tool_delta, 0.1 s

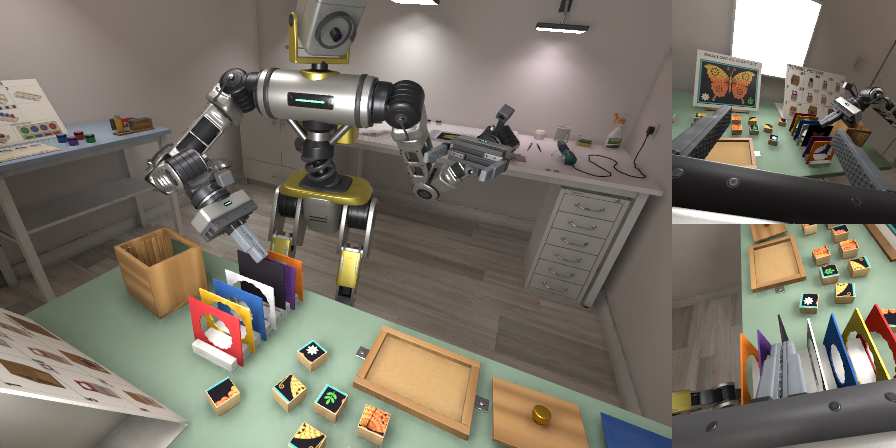R -127 357 539, 68 65 -34, -45 0 -89, 1. L 243 201 641, -71 7 -70, -70 -3 71, 110. Base. Camera 501, 2 47 88, 100 -5 0

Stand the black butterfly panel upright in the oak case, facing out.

R536500469500500500499 B500500500
